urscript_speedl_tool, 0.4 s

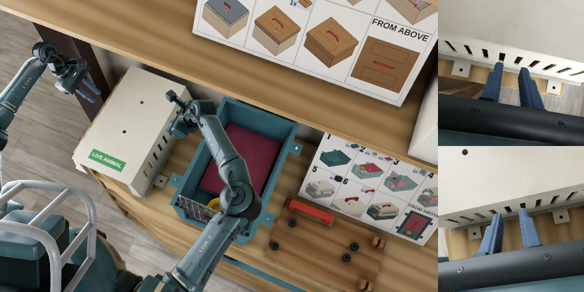R -150 1221 620, -50 84 21, 41 1 91, 24. L -417 1244 744, 51 83 -22, -41 1 -91, 24. Base. Camera 2248, 0 91 41, 100 0 0

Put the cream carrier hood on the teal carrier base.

speedl(in_tool([-0.057, 0.000, 0.131, 0.00, 0.00, 0.00]), a=5) # right
rq_move(200) # right
speedl(in_tool([-0.027, 0.002, 0.099, 0.01, 0.00, -0.02]), a=5) # left
rq_move(200) # left
set_base([0.000, 0.000, 0.000])
